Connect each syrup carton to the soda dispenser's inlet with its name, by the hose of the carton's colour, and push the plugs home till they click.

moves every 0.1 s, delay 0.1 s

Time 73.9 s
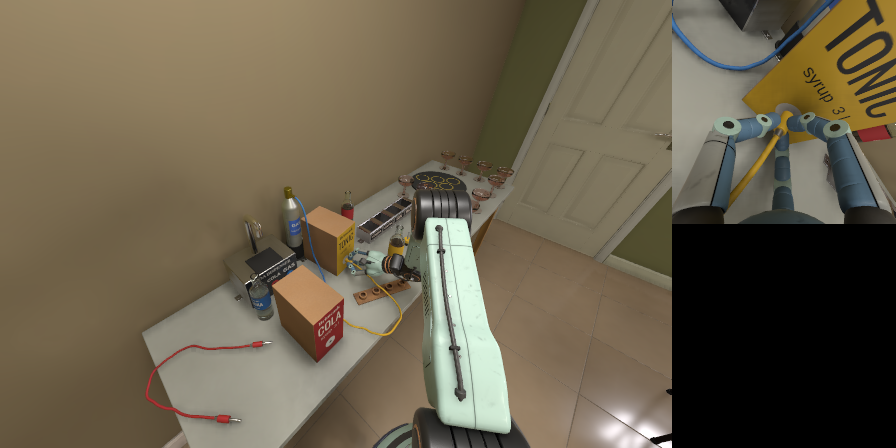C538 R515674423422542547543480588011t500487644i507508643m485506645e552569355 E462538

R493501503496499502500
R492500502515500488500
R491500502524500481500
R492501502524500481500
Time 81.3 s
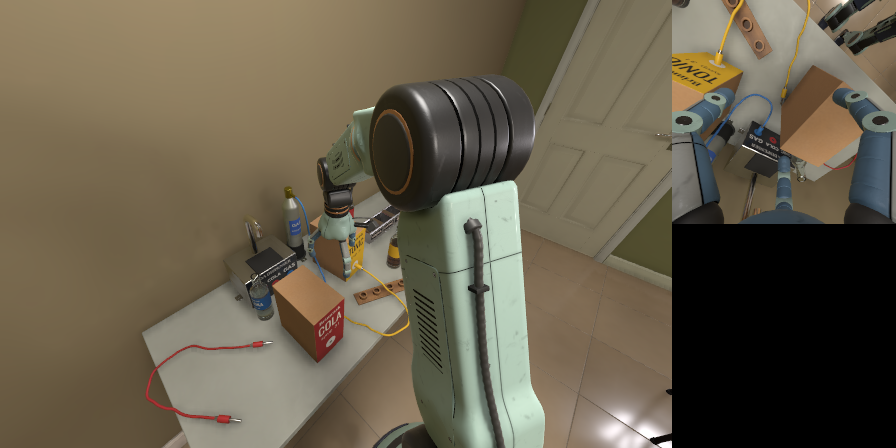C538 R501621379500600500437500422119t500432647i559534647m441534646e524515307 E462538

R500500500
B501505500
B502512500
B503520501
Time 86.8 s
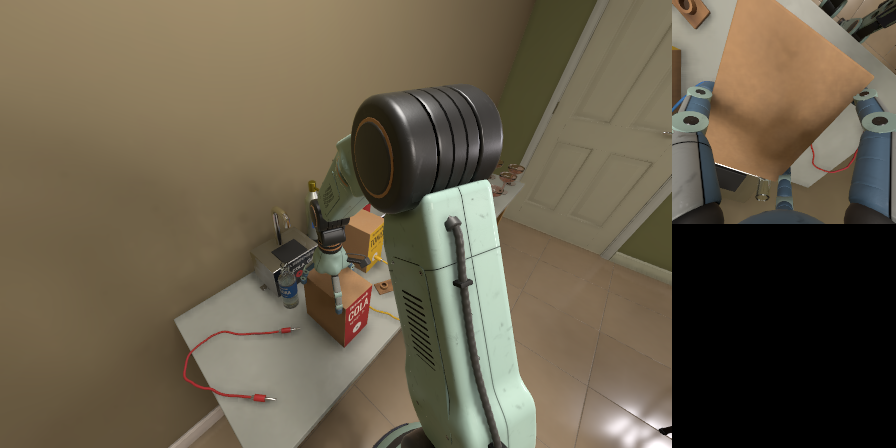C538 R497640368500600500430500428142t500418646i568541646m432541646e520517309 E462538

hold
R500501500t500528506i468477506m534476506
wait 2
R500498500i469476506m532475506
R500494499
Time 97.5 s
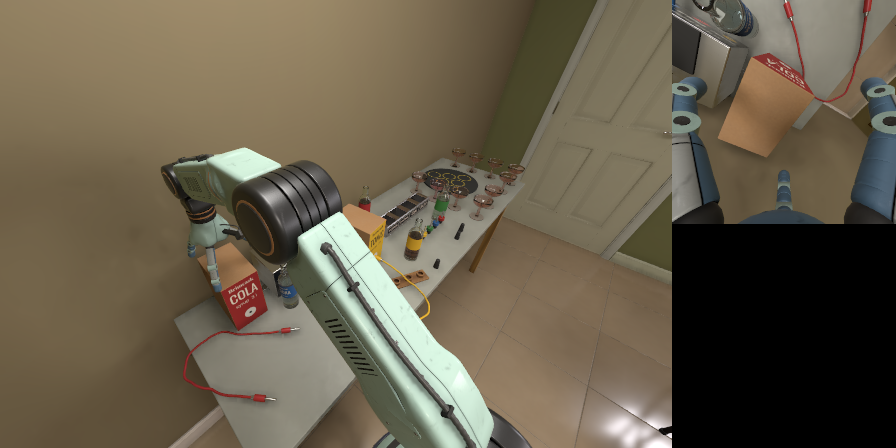C538 R423621372500600500429500429142t500407640i580547640m419546640e487539316 E462538

Rt500508505i493495505m508496505
Rt500509505i492495505m508495505
Rm506496504
hold
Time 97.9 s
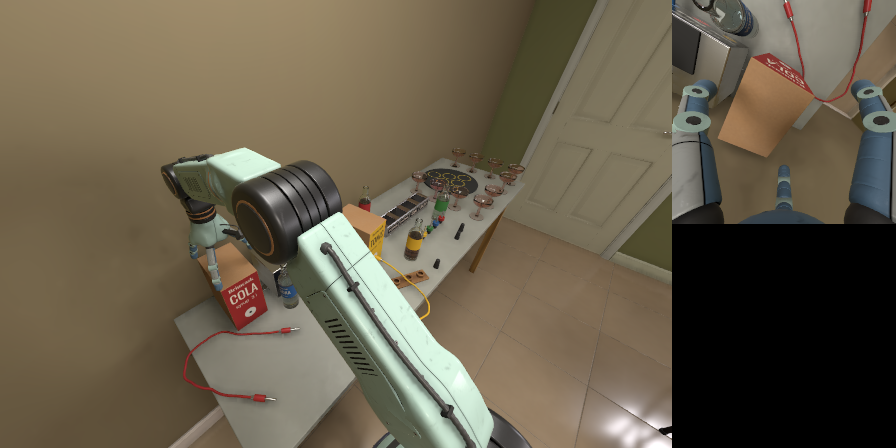C538 R423621372500600500429500429142t500416645i573542645m426542645e487539316 E462538

hold
Rt500501501
R501500500t500506501i494496501m506497501
R505500501501501501500t500512500i488493500m511494500
R511501503502504502500t500511500i489494500m510494500
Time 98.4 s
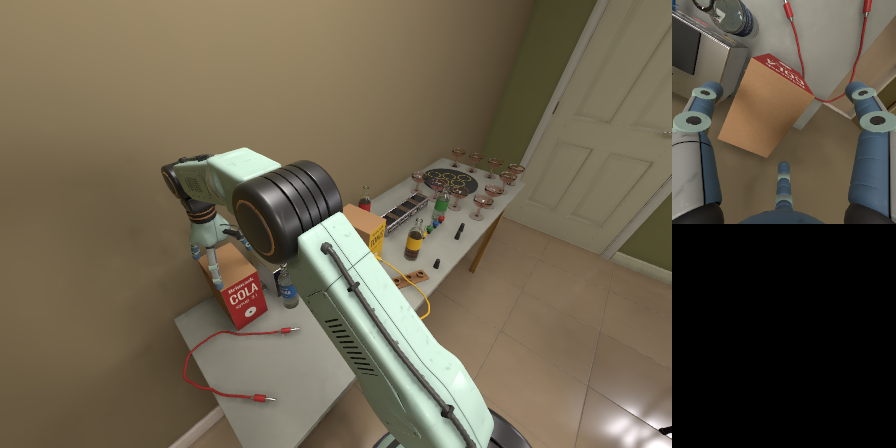C538 R424621372500600500429500430141t500421647i568539647m432539647e487539316 E462538

R521503505504508504500t500509499i490495499m509495499
R530505507506511506500t500506500i490494500m509495500
R539505508507513508500t500506500i489494500m510494500
R545506509508515509500t500506500i489493500m510494500
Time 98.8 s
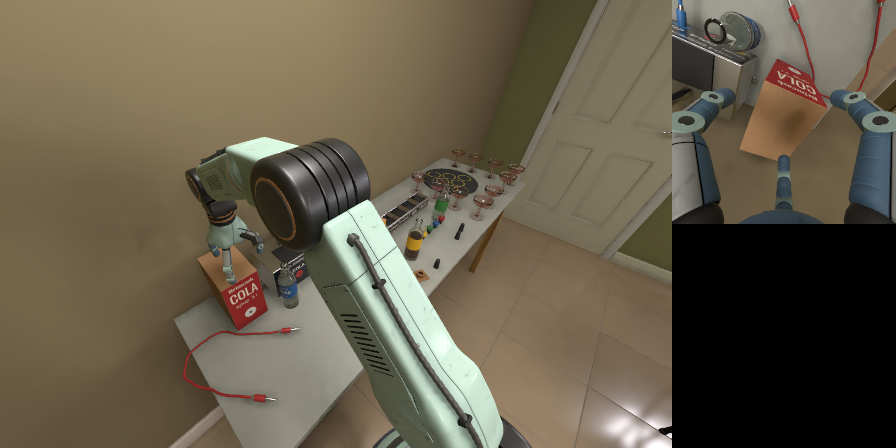C538 R437623376491599509419498442109t500434647i552530646m446531647e498528312 E462538

R547506510508517509500t500507500i489494500m510494500
R546507511508517509500t500507500i489494500m510494500
R541507509508515508500t500508500i489494500m510494500
R534505507507512507500t500509500i490494500m510494500
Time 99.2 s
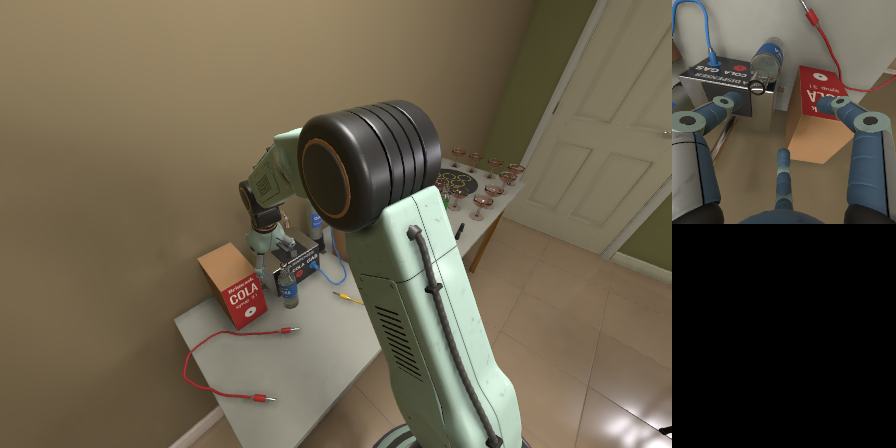C538 R454626380482596523408492461088t500442647i541524646m456525647e508520308 E462538

R523503505505508504500t500509500i490494500m510494500
R515502504503505502500t500509500i496497500m511494500
R506502502501503501500t500511500i496497500m505498500
Rt500512500i497498500m505498500
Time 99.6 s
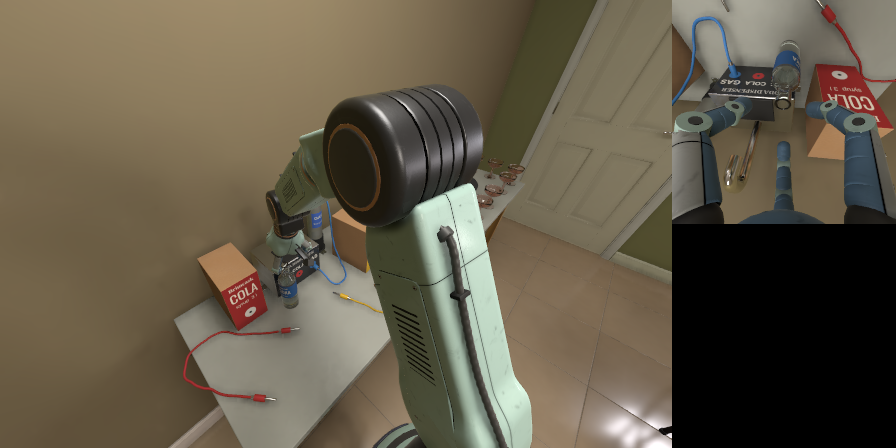C538 R464627383479593531405489471064t500453647i532518647m468518647e514517305 E462538

R500500500t500512500
Rt500505499i492496498m509494498
Rt500504500i499500500m501499500
Rt500507498i492496498m508495497
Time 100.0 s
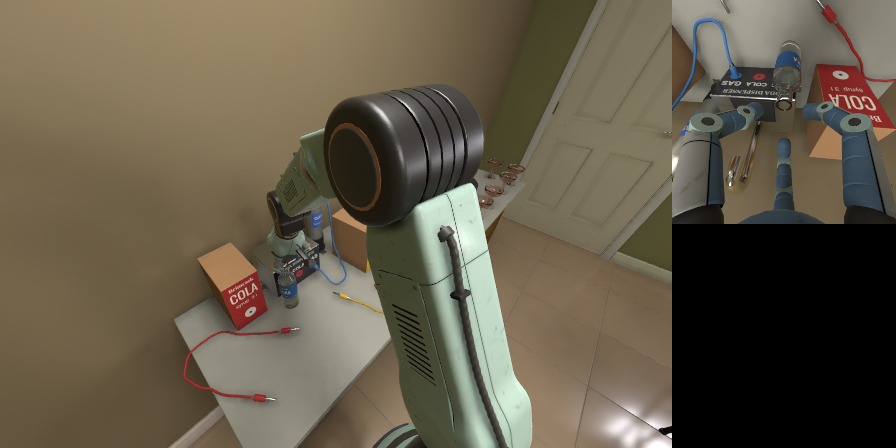C538 R464627383480593531405489472047t500465646i526515646m475515646e514517305 E462538

Rt500502500i503501501m497502501
hold
hold
R499504502
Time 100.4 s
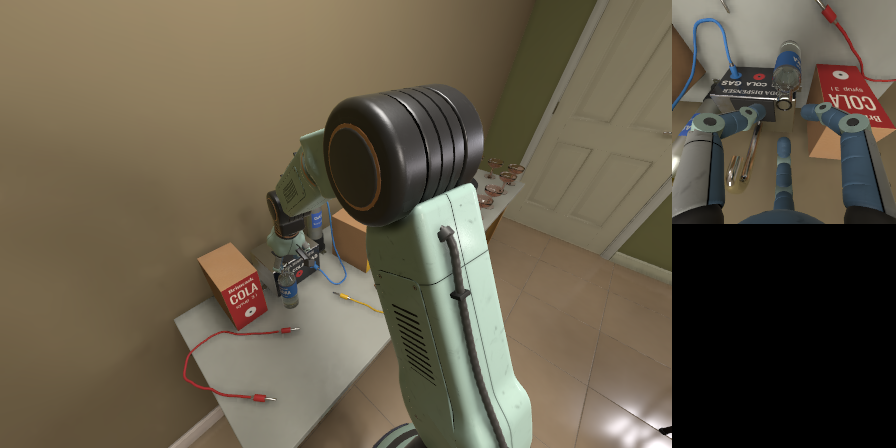C538 R464627383480593531405489471047t500468646i527515646m473516647e514516305 E462538

R498510504
R496519506
R495524507
R495525508
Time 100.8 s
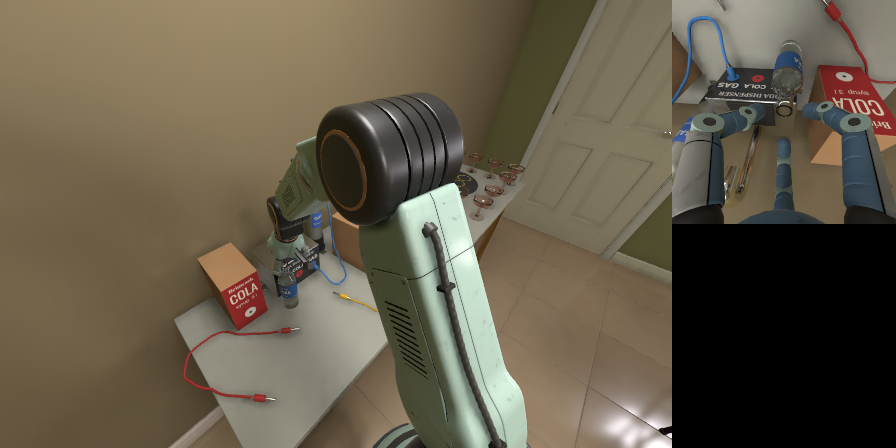C538 R462633385480593531405489471049t500467646i529516647m472516647e512519308 E462538

R496522507t500505500i495498500m505497500
R497516505t500510500i491495500
R497511504i496498500m505497500
R499506502t500504500i496498500m505497500
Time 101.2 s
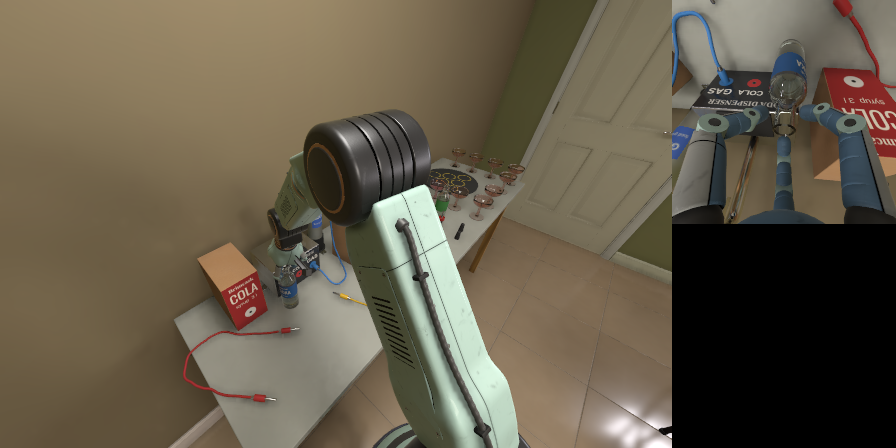C538 R461642388480593531405489471036t500475646i523513647m476514647e508524315 E462538

Ri497499499m503498499
R500500500t500504498i492496497m507496497
Rt500501500i498499499m503499499
Rt500504499i495497498m506497498
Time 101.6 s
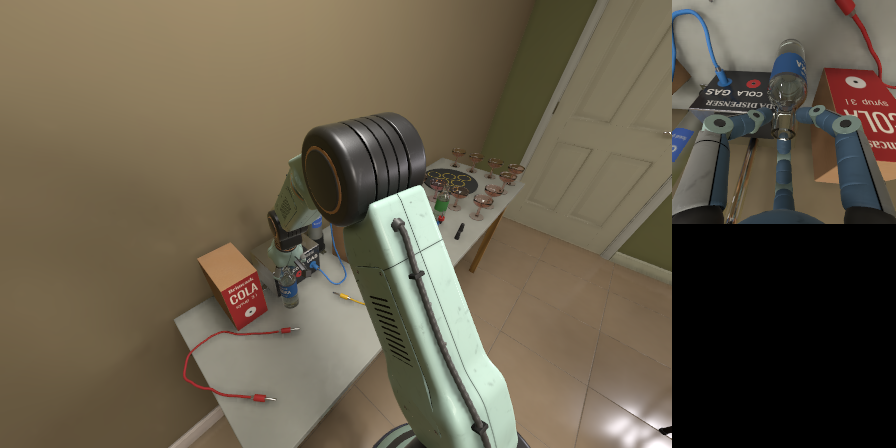C538 R460643388480593531405489471027t500478646i519511645m482511645e508525315 E462538

Rt500507498i492495497m508495497
Rt500504498i495497498m504497498
Rt500503499i497497499m502499500
Rt500504499i496496498m502499500
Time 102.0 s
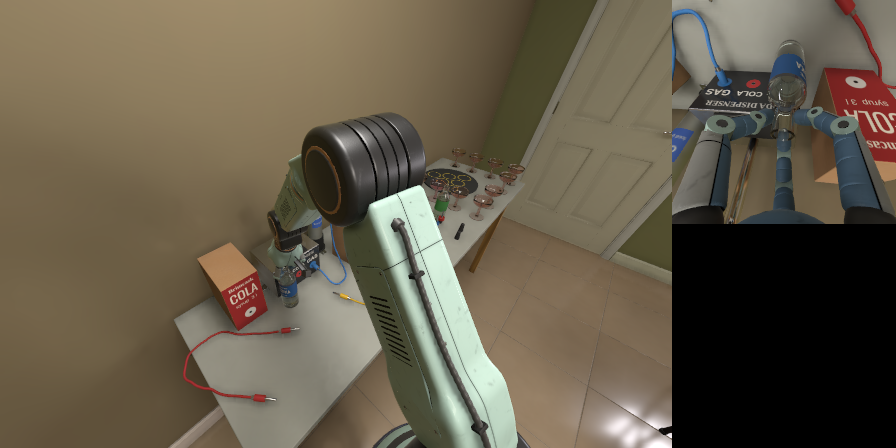C538 R460643388480593531405489471022t500479645i517511645m486508644e508525315 E462538

Rt500505499i494495498m503498499
Rt500506498i494494497m504498498
Rt500507498i493494497m505498498
R500499499
R498495498
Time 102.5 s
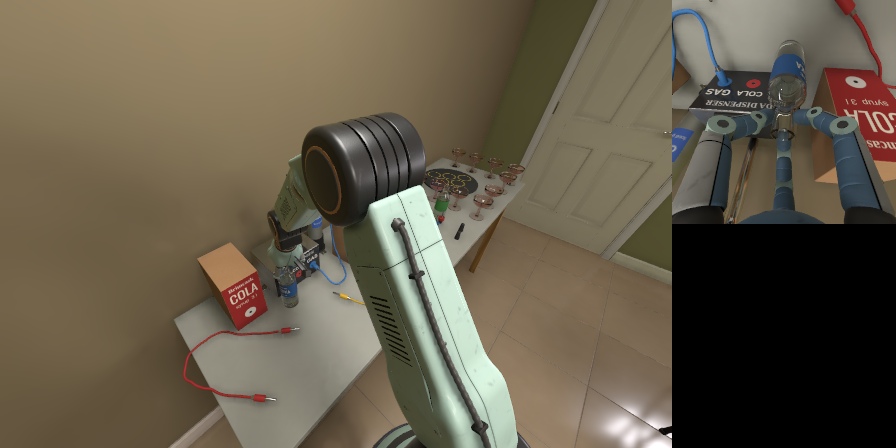C538 R460643388480593531405489471021t500480646i517511645m486508644e508525315 E462538

R494491497i493493496m504497498
R483493492
R475498487t500508496i490492495m506496497
R480504489t500509496i489492494m507496496
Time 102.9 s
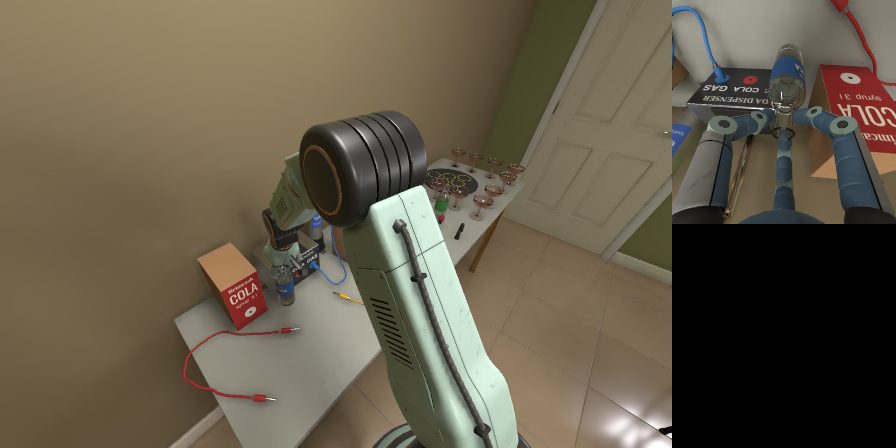C538 R457640386480593531405489472021t500480646i518511646m487508644e507524313 E462538

R491507495t500510496i488491494m507495496
R498506498m507496496
hold
R500501499
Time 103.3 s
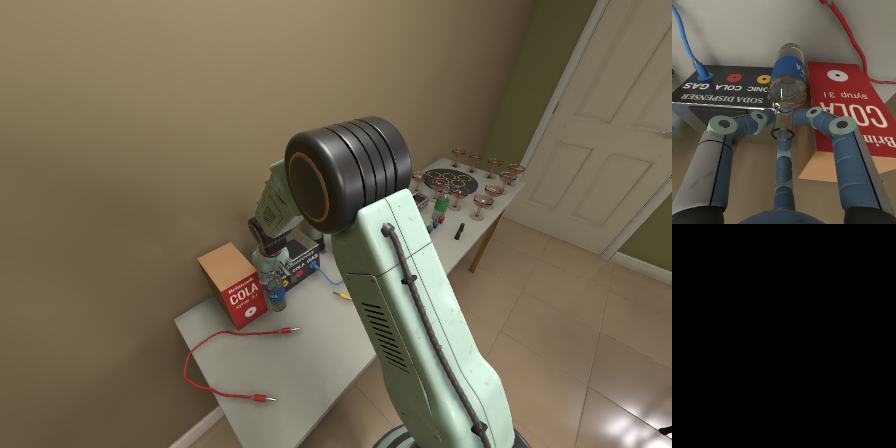C538 R451642383480593531405489471020t500480646i517511645m487508644e504525313 E462538

hold
R500502500t500507497i492493496m506497497
Rt500502499i497498499m502499499
Rt500499500i501500500m499500500
Rt500497500i503501500m497501500
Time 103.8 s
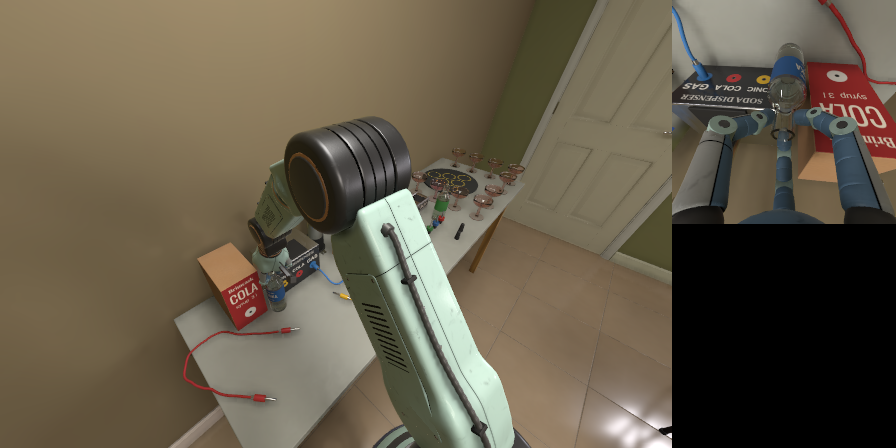C538 R451642383480593531405489471021t500480646i517511646m487508644e504525313 E462538

Rt500495500i505502500m496502500
Rt500493500i507503500m492505501
Ri505502501m492505502
hold
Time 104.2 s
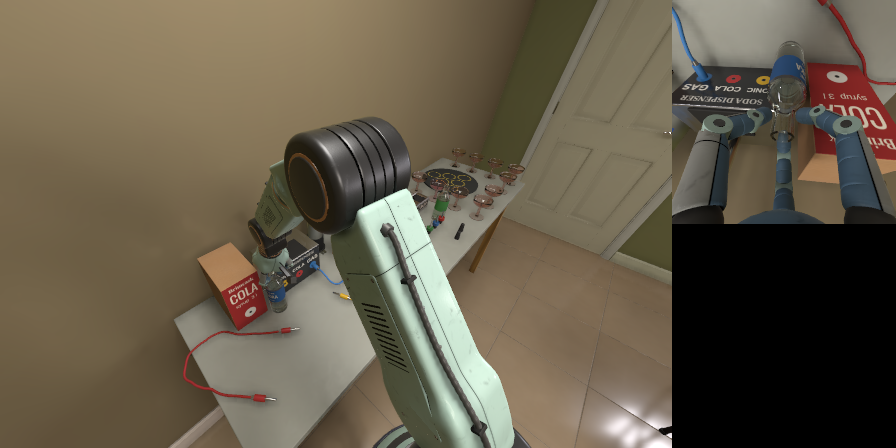C538 R451643383480593531405489471034t500474646i522514646m481511645e504525313 E462538

hold
hold
R501494499t500495500i505502500m495503500
R503486496t500500501i500499500m499500500
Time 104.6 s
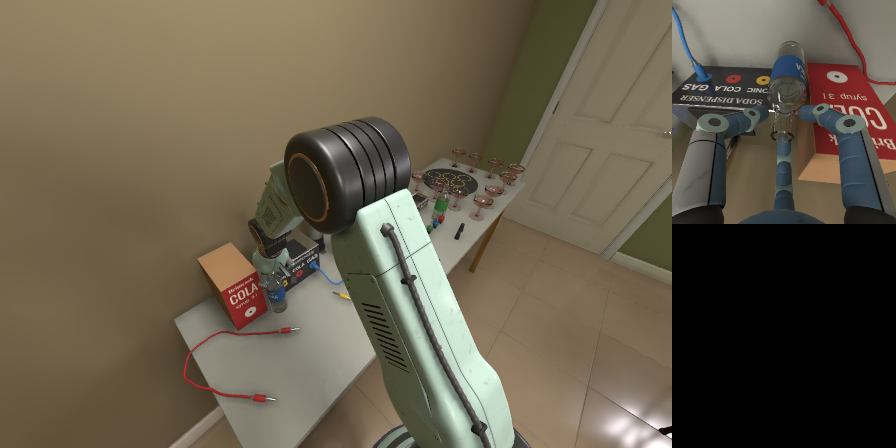C538 R451643383480593531405489471040t500472646i524514646m476514646e504525313 E462538

R506474491t500504500i495497499m505497499
R508465488t500504500i496498500m503498500
R514463487498503502500t500503499i496498499m504498499
R520469488496506505500t500507498i492495497m508496498
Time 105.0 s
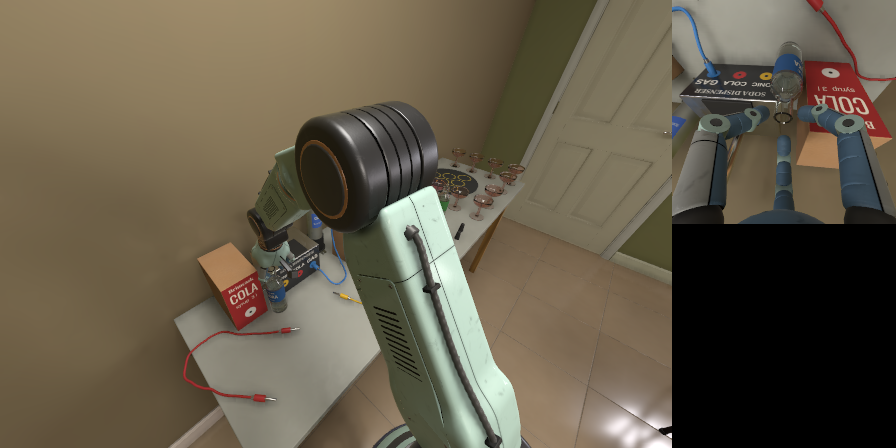C538 R454630379479593531405488472036t500473646i522513646m478513646e511517304 E462538

R527492495492512510500t500502500i498499500m501499500
R532516502488518515500t500504499i495497499m504498499
R535527506486521517500t500497501i505503502m496502502
R536528507486522517500t500497501
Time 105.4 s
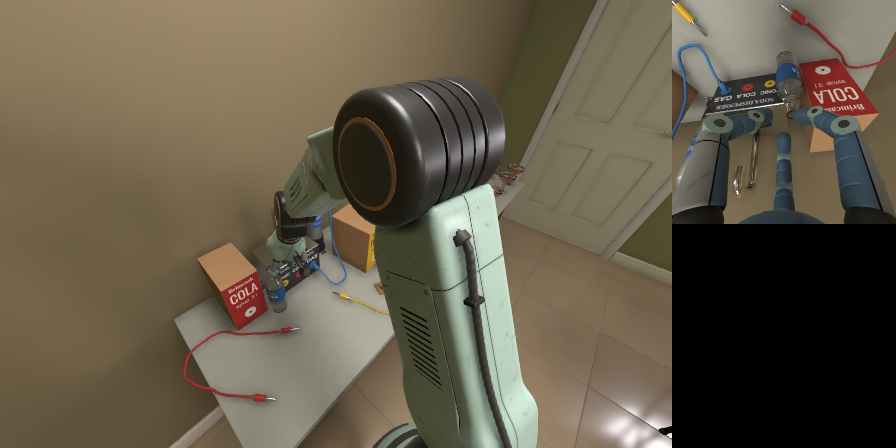C538 R465628377471592525404472491028t500477646i518510645m481511645e517515303 E462538

R537528507486523518500
R537528507486523518500
R535528507487522518500
R536529507487522518500
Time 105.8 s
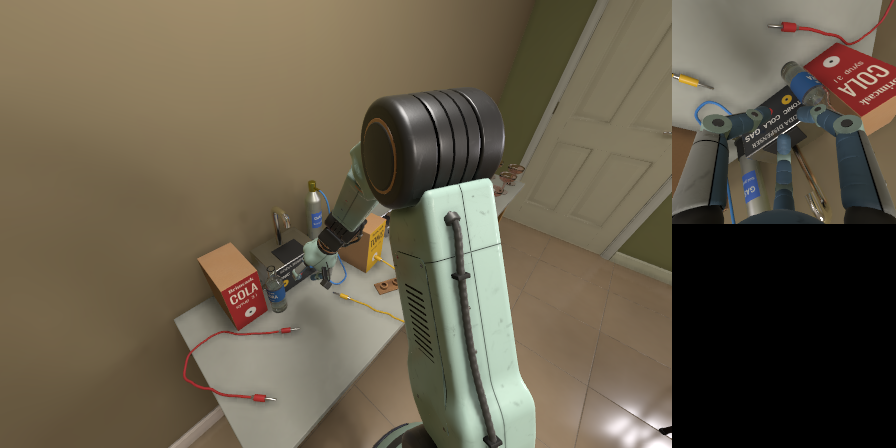C538 R481641379455587518418451530035t500474646i522513646m478513647e523519314 E462538

R537528507487522517500
R537529506487522517500
R536529506487522517500
R536529505487522517500
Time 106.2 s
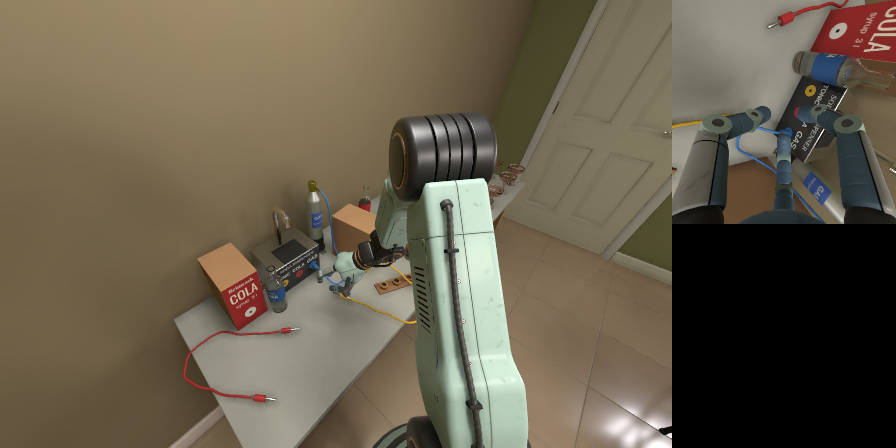C538 R497653382439576520450443565035t500474647i523513647m478513647e534529329 E462538

R536528505487522517500
R535527505487521517500
R530524504489517514500
R523519503492514511500
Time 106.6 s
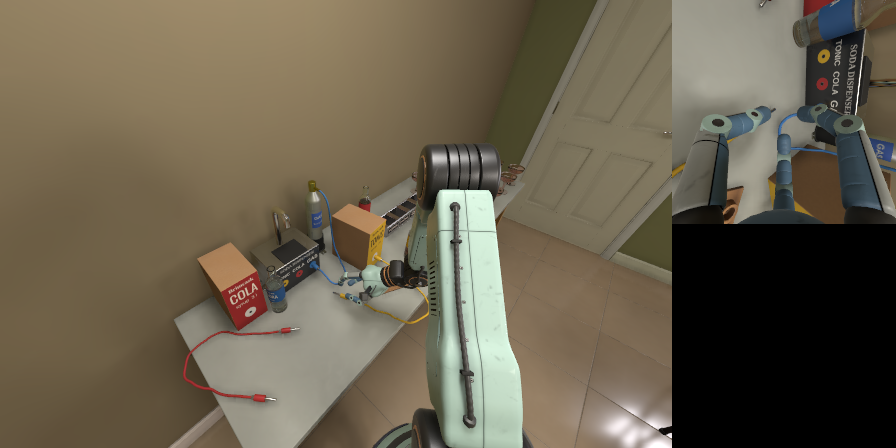C538 R512665385428563528490450586035t500474647i523513647m478513647e548543341 E462538

R515513502494510507500
R509507501496505504500
R504503500
R501501500500501500500
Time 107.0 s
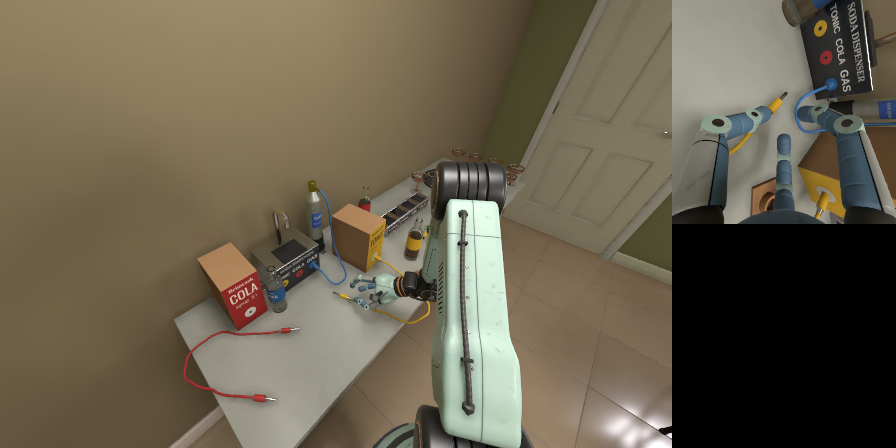C538 R520671386425558533509459591035t500474647i523513647m478513647e556551346 E462538

hold
hold
hold
R497503502
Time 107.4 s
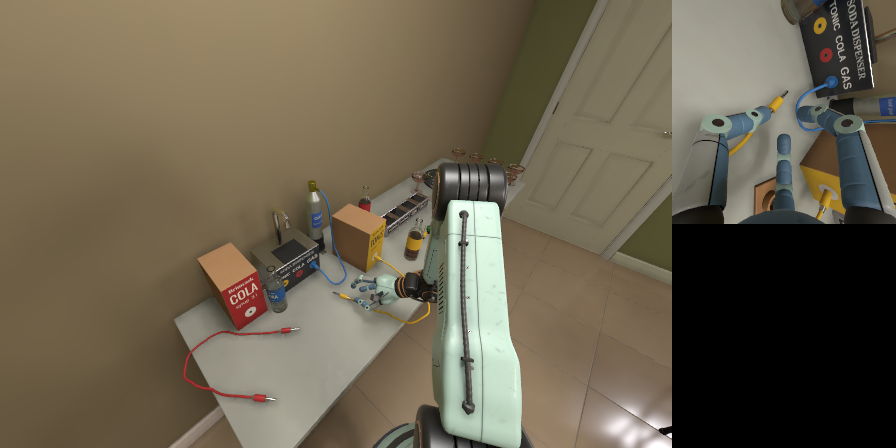C538 R520672386425557534510459591035t500474647i523513647m478513647e556551346 E462538

R493508503
R488514505
R484518506
R485517506
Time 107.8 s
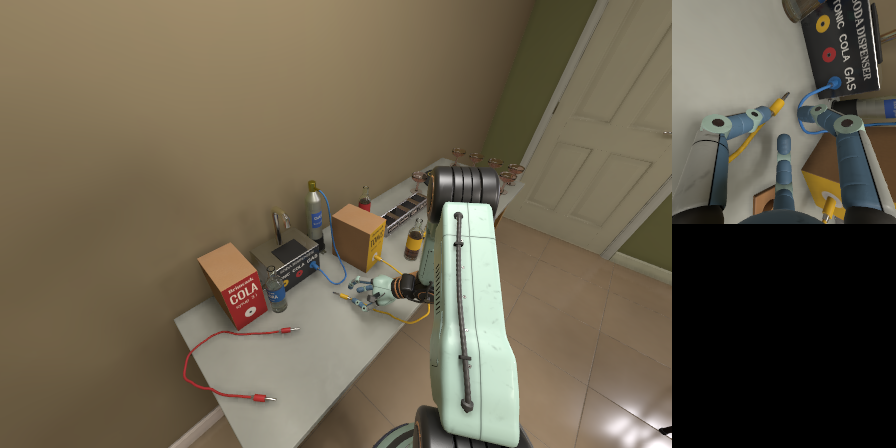C538 R517675387425557534509459591035t500474647i523513647m478513647e554554348 E462538

R488514506t500505500i496498500m504497500
R491511504
R493507503t500505500i496498500m505497500
R496505501t500505500i496497500m505498500
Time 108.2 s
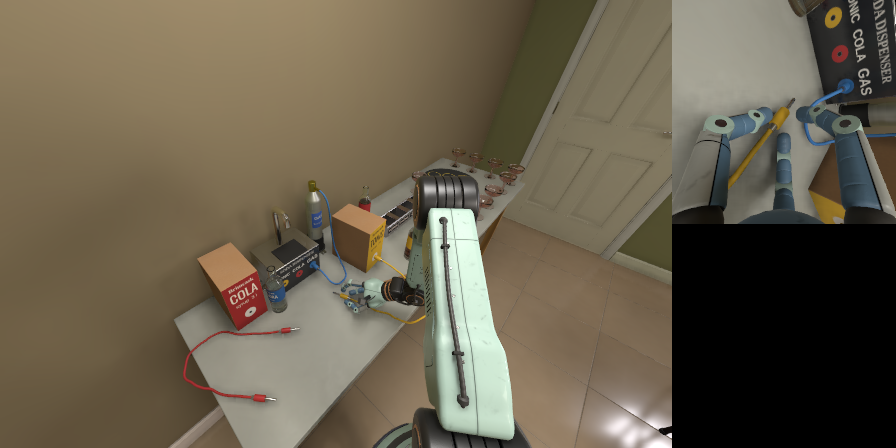C538 R512681390425558534509459591029t500478647i520512647m480511647e550560351 E462538

R499504500t500505500i496497500m505498500
R500503500t500504500i496497500m505497500
R500504501t500504501i495498500m502498500
R500504501t500498500i495498500m500499499
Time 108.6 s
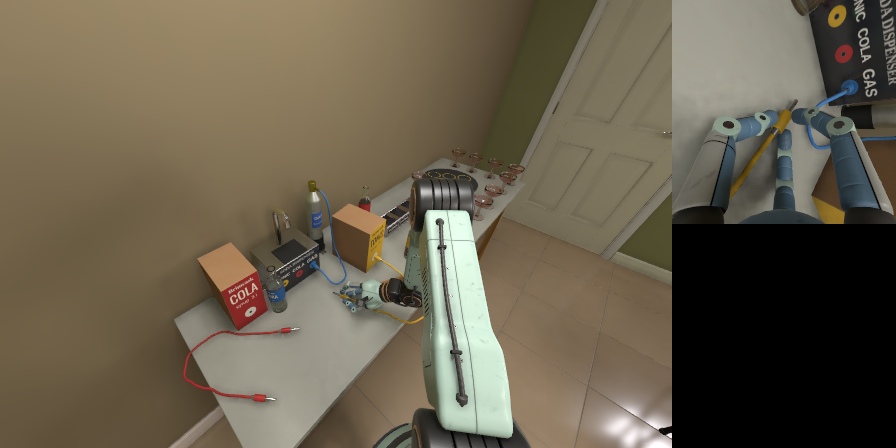C538 R510683390425557534509459591018t500484646i516509647m486510647e550562352 E462538

R500504501i495498500
R500504502i495497500
R501504501i495497500m499498500
R501504501i495497500
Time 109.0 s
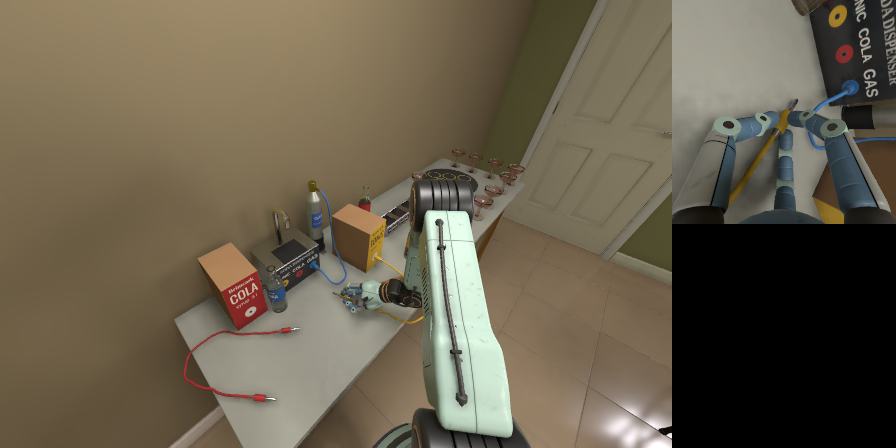C538 R510683390425557534510459591014t500485645i511506647m486511646e550562353 E462538

Rt500498501i498498498m500497499
Rt500501500i494496496m505494498
Rt500504499i491495494m508493496
hold
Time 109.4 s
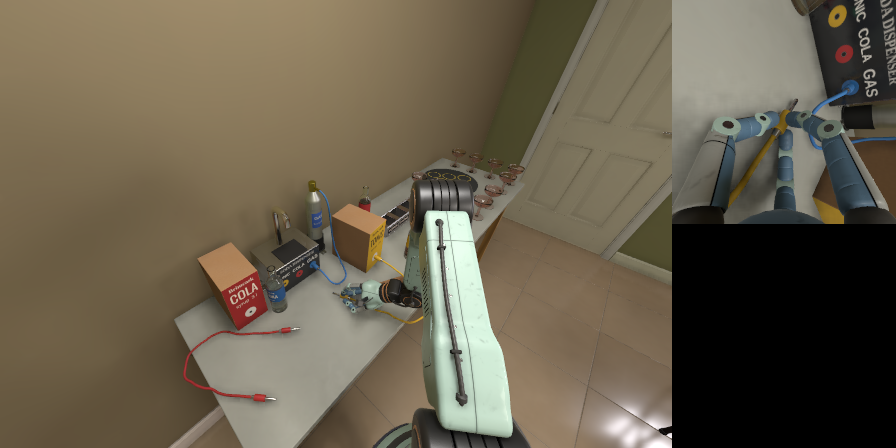C538 R510683390425557534510459591012t500485645i509505647m487511646e550563353 E462538

Rm506493496
R501503501
R501497500
R501490498
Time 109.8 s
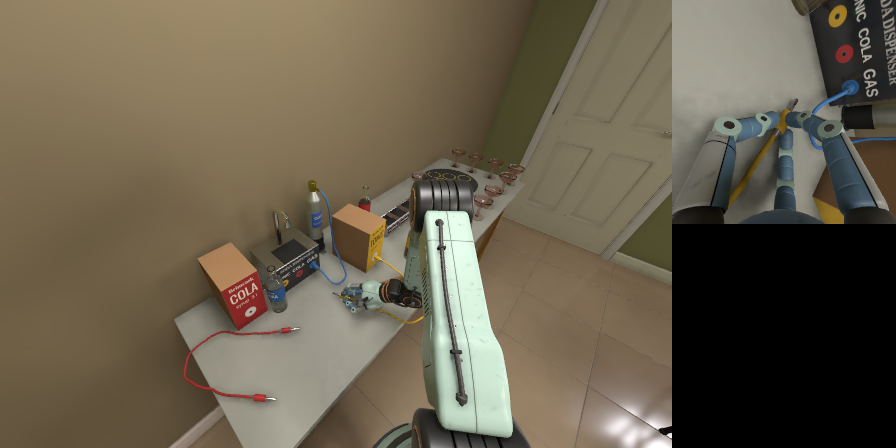C538 R510683390425557534510459591011t500486645i509505647m487510646e550562353 E462538

R500479496t500503498i494497497m505495497
R500473494t500503498i497499498m504496497
R500476495m504497498
R500483496
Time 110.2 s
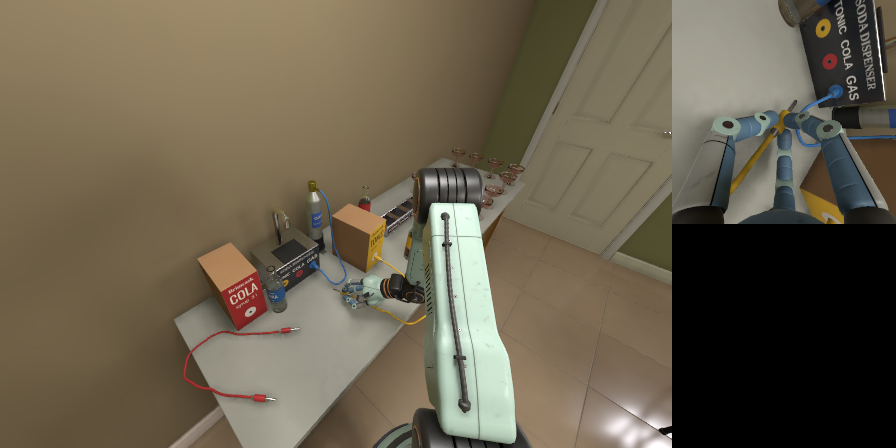C538 R511674388426558534510459591011t500484645i507504646m486509646e549555349 E462538

R500492498
hold
R500500500
Ri498498499m505496498
R500500500500500501500t500504498m505495497
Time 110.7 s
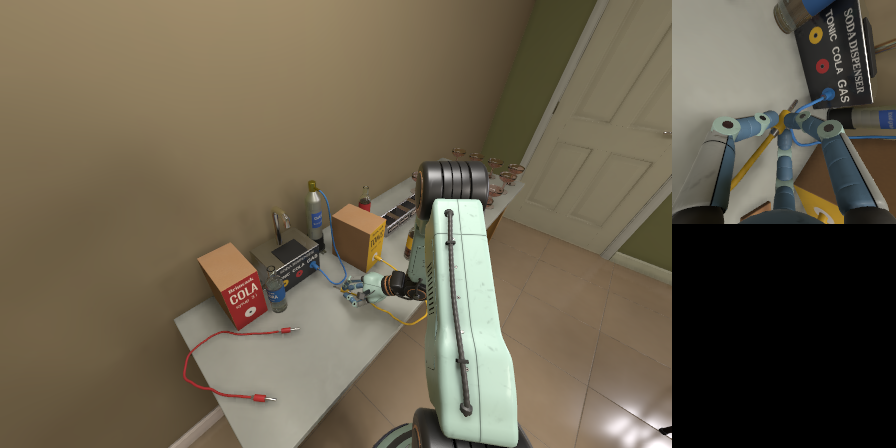C538 R511671387426558534509459591011t500484645i507504646m486509646e549551346 E462538

R497500499498501502500t500505498i497498498m506495496
R492500497495502503500i496498498m506495497
R485499495492503504500
R480499493489505506500
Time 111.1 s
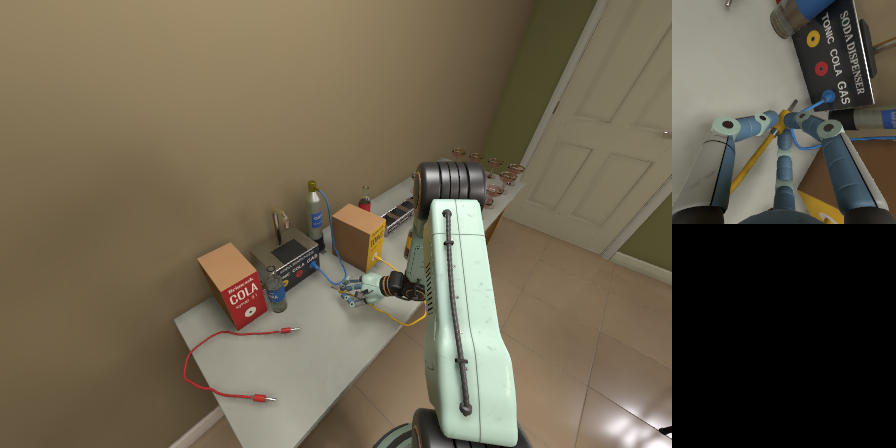C538 R508671386424557532513464592011t500484645i508504646m487509646e548551347 E462538

R474499491485507509500
R470499490483507511500
R469499491482507511500
R469500493482508511500
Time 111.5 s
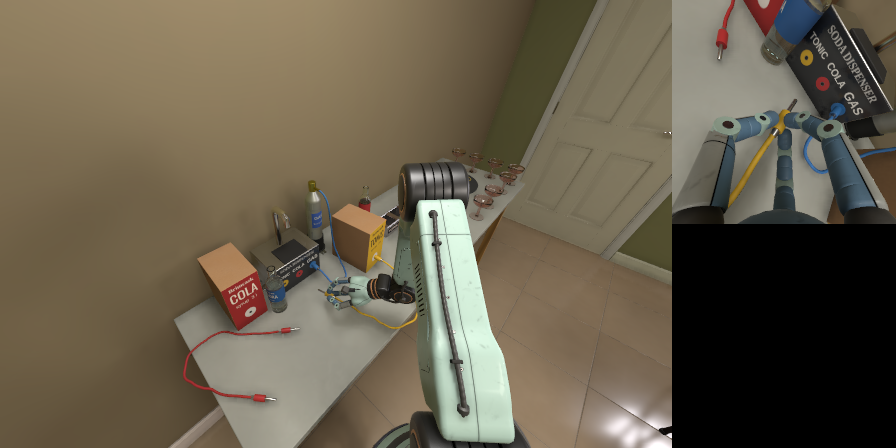C538 R494670382419552527528493596010t500485645i508504646m487509646e540552348 E462538

R470501497483508512500
R471502501483507513500
R472503504483507513500i497498499
R473503506484508513500
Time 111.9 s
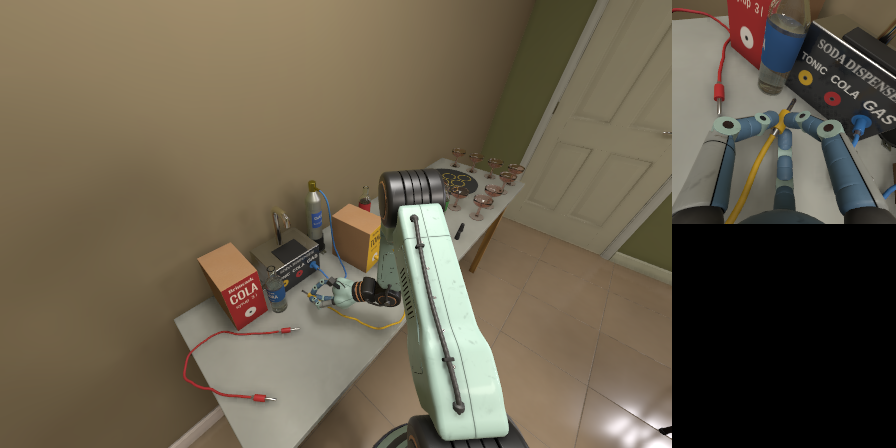C538 R481671382413543524537524590010t500485645i508504646m487509646e532558351 E462538

R476503506485507512500
R481503507488505510500t499505497m505493496
R487502506492504507500
R493501504495503504500
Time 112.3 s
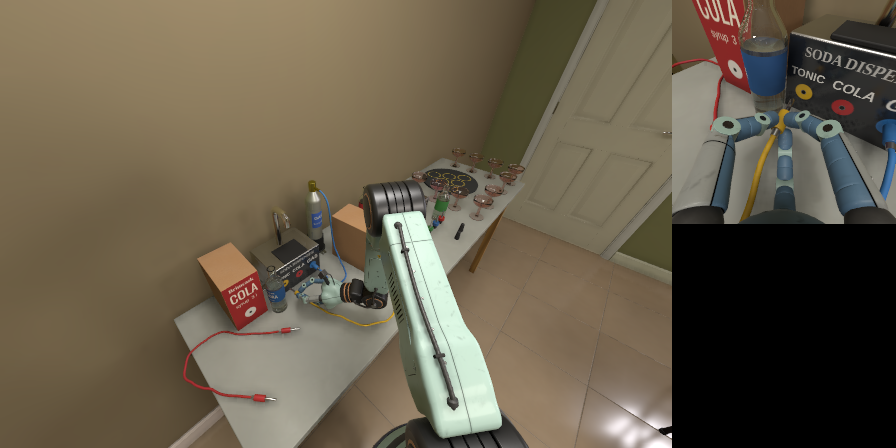C538 R473672384410535524539544581010t500485645i508504646m487509646e528564352 E462538

R496501501
hold
hold
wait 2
R498501503500502500500
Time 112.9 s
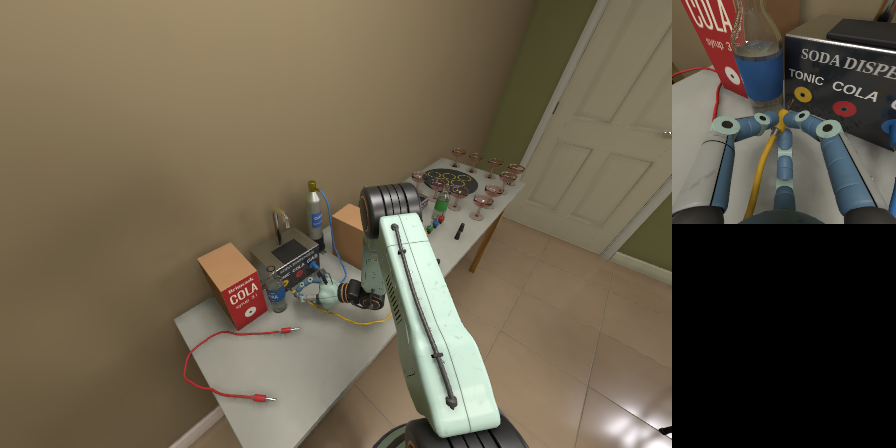C538 R471672385409534525540548578010t500485645i508503646m487509646e527565353 E462538

R496503505500504500500
R495504505500504500500
R495504504500504500500
hold
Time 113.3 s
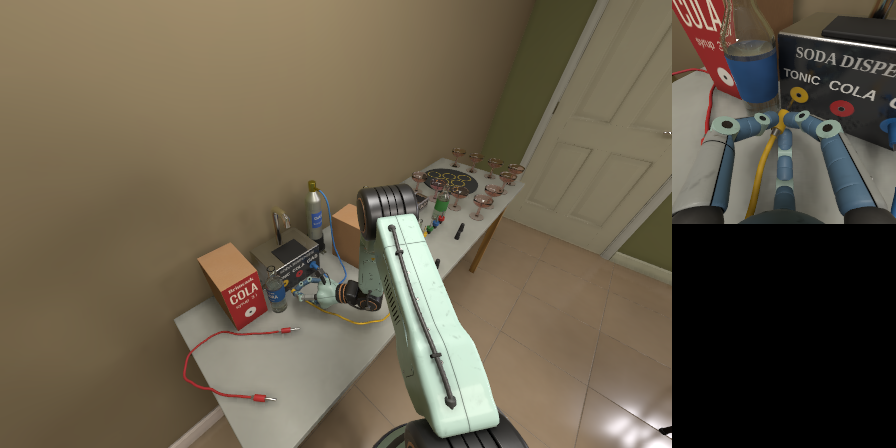C538 R470673387410534529543548577010t500485645i508503646m487509646e525566353 E462538

hold
hold
hold
hold
R499500500501503501500i498499499m504492497
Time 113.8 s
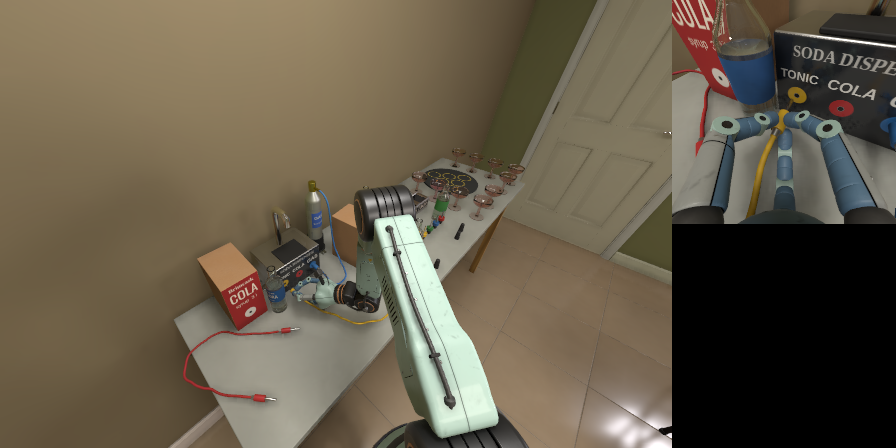C538 R469674387411534531544548576010t500485645i508503646m487509646e524567353 E462538

R499500500502505502500
R498500501502506501500
R497499502501507501500
R496499503
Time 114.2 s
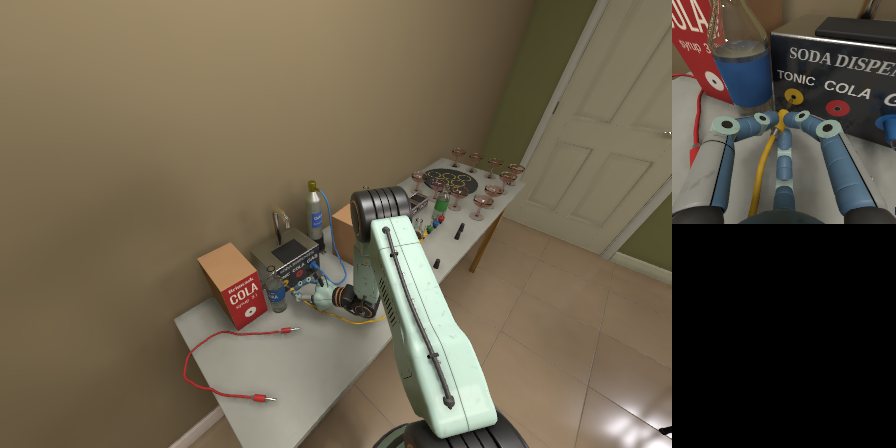C538 R468674388413532538549547573010t500485645i508503646m486509646e522567353 E462538

R494500505
R495501506
R496500505
hold
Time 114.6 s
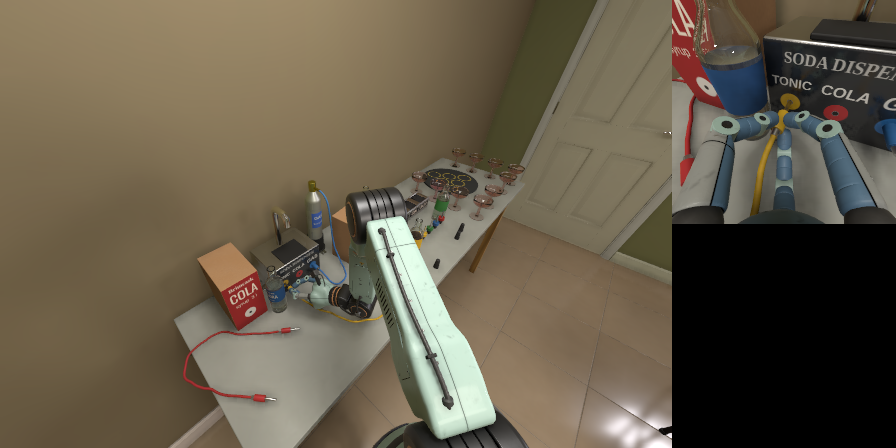C538 R466674390414531540551547572010t500485645i508503646m486508646e520568353 E462538

hold
R499500500
hold
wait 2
R499500501t499509497i493497496m510490494
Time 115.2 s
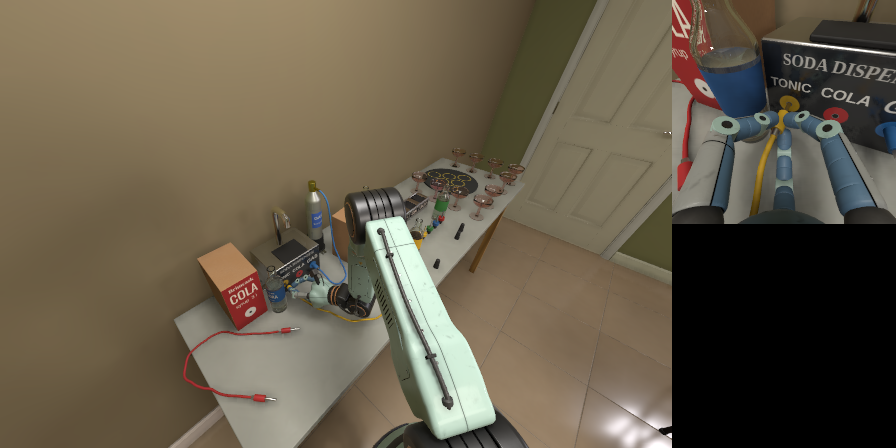C538 R466673390414531540551547572010t500485645i508503646m486508646e520568352 E462538

R497500503t499514494i486493491m516486489
R496500505t499514493
R495500506t499515492i487493491m518485487
R493500507t499516491i486492490m521484485
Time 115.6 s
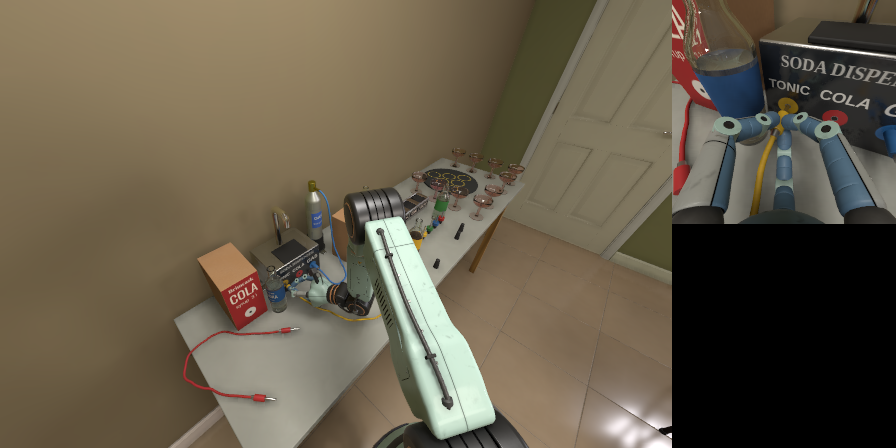C538 R464673392414531540550547572007t500486644i505502645m487508646e519568353 E462538

R492500508t499518490i484490488m523482482
R492499508t499519489i483490487m524482481
R491499509t499519489
R490500510t500517490i479488482m525486482
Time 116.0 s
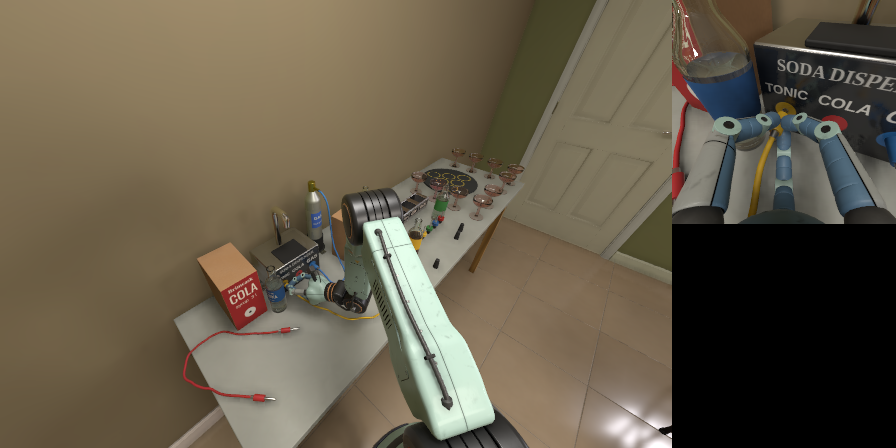C538 R463673393414531540550547572006t500487644i504502644m486507645e518568353 E462538

R490500510
hold
R494500505
R496500503
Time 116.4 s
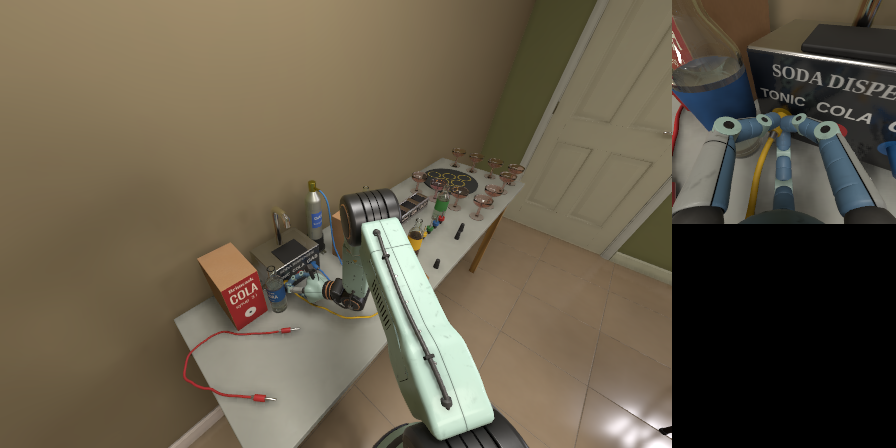C538 R461673395414531540551547572005t500487644i503501643m486507645e517568352 E462538

hold
hold
R498500501
R500500499t500513494i485492489m520489488
Rt500504498i495497497m507496497
